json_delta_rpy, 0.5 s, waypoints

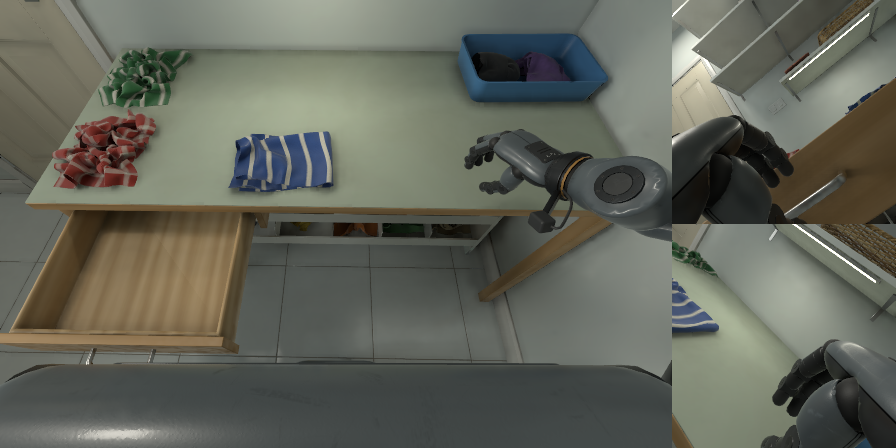R 469 -261 939, 33 14 -94, 86 36 35, 29, tips 17 24 123, 26 70 125, 6 70 125, -15 69 121. L 138 417 735, 82 -1 -57, -57 0 -82, 41, tips 17 -18 124, 26 -76 125, 6 -76 125, -15 -76 121. Base. Head 0 60. Camera 116 0 1371, 50 0 -87, 0 -100 0

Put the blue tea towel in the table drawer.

{"right": {"position": {"x": 0.4, "y": 0.2, "z": -0.2}, "thumb": {"thumb_x": -0.2, "thumb_y": -0.6, "thumb_z": 0.0}, "index": {"index_x": -0.3, "index_y": 0.0, "index_z": 0.0}, "middle": {"middle_x": 0.0, "middle_y": 0.4, "middle_z": 0.0}, "ring": {"ring_x": 0.3, "ring_y": 0.1, "ring_z": 0.0}}, "left": {"position": {"x": 10.7, "y": 39.3, "z": 87.0}, "rotation": {"roll": 0.1, "pitch": -0.2, "yaw": -20.5}, "thumb": {"thumb_x": 0.1, "thumb_y": 0.3, "thumb_z": 0.0}, "index": {"index_x": 0.3, "index_y": -0.1, "index_z": 0.0}, "middle": {"middle_x": 0.0, "middle_y": -0.1, "middle_z": 0.0}, "ring": {"ring_x": 0.0, "ring_y": 0.6, "ring_z": 0.0}}, "base": {"forward": -0.2, "left": 0.0, "turn_left": 0.0}}
